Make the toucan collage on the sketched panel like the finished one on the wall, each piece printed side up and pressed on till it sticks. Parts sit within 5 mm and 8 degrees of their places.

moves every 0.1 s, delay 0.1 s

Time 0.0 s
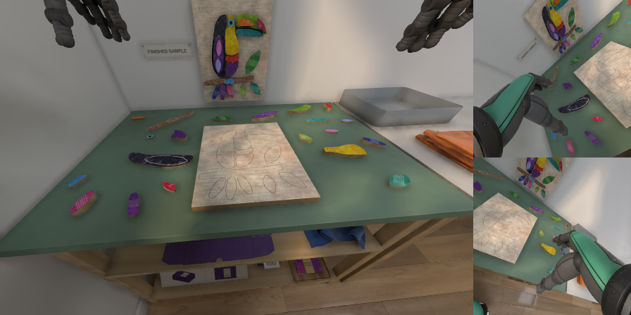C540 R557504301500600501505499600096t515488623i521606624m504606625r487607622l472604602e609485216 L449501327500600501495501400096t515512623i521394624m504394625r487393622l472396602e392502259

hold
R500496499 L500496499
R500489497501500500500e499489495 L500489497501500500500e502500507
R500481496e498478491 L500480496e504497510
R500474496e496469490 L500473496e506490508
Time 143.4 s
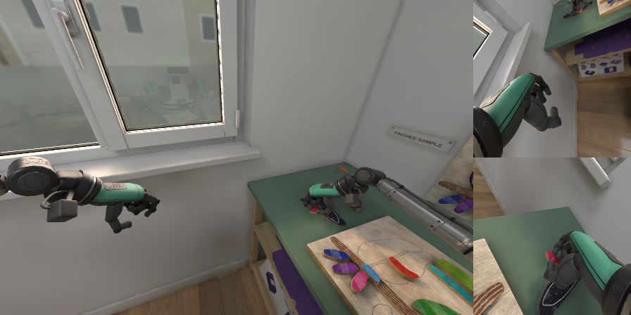C529 R573614357500600499432501573007t518532606i518562608m506545564r490541558l479541552e610570260 L437585323500600500432500426017t517475606i517431608m506457574r490460566l479461560e372539237

R522491519500544500500
R523491517500544499500
R523491516500544499500
R524491514500544499500
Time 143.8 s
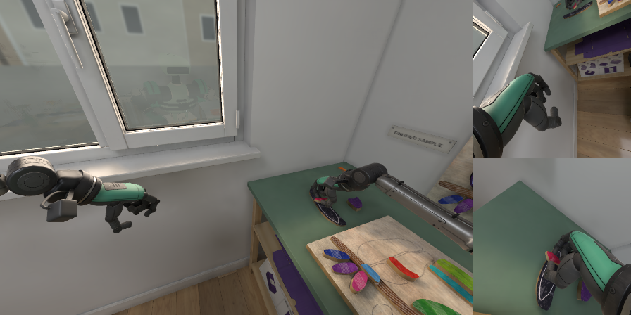C529 R582610365500600499487501599007t518532606i518562608m506545564r490542557l479541552e610568260 L437585323500600500432500426017t517475606i517431608m506457574r490460566l479461560e372539237

R525491511500544499500
R524491508500544499500
R523491505500544499500
R522491503500544499500
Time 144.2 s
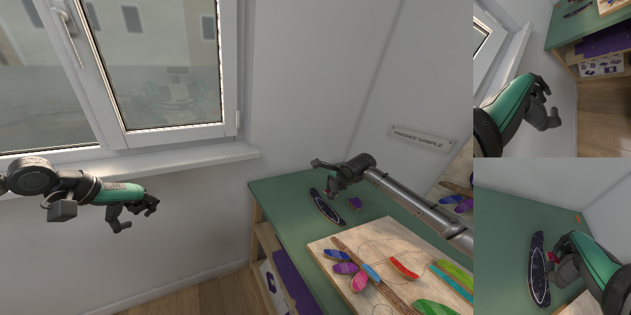C529 R592607369499600500547501588007t518532606i518562608m506545564r490542557l479541552e606568266 L437585323500600500432500426017t517475606i517431608m506457574r490460566l479461560e372539237

R521492501499544499500e478493525
R519490502499539499500e478489525
R519488503499531499500
R515489503499520499500
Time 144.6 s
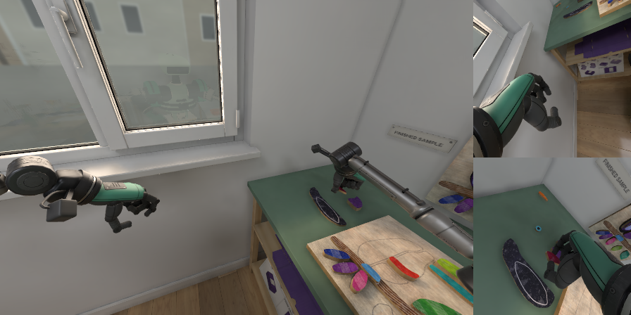C529 R601603370499600500589501546007t518532606i518562608m506545564r490542557l479541552e597566275 L437585323500600500432500426017t517475606i517431608m506457574r490460566l479461560e372539237

R507494501499509499500
hold
hold
hold
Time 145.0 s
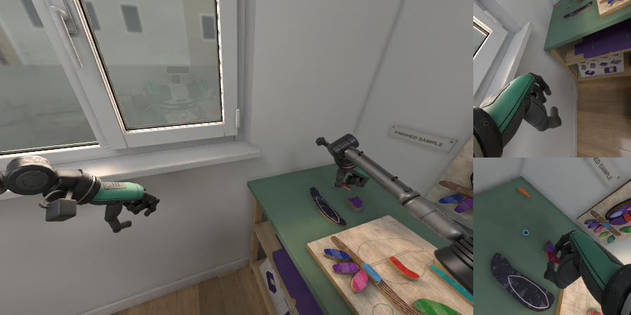C529 R604600371500600500596500529007t518532606i518562608m506545564r490542557l479541552e593563280 L437584323500600500432500426017t517475606i517431608m506457574r490460566l479461560e372539237

B500501497
B501505489
B502512477
R500500500 B503518465
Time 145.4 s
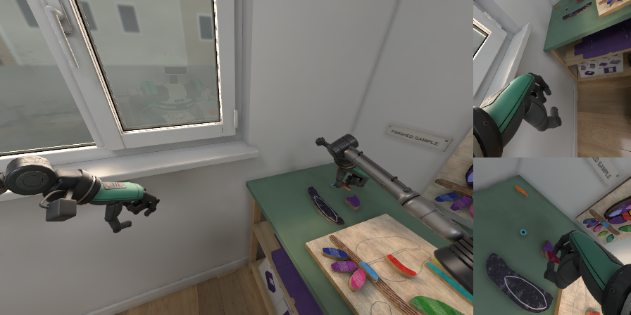C529 R604600371500600500596500529007t518532606i518562608m506545564r490542557l479541552e593563280 L437584323500600500432500426017t517475606i517431608m506457574r490460566l479461560e371539237

B505524453
B506528443
B507533435
B508535428
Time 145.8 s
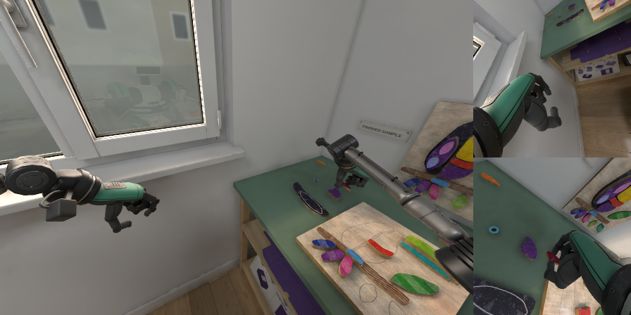C529 R605600371500600500596500529007t518532606i518562608m506545564r490542557l479541552e593563280 L437584323500600500432500426017t517475606i517431608m506457574r490460566l479461560e372539237

B509538423
B509539420
B509540419
B509539420
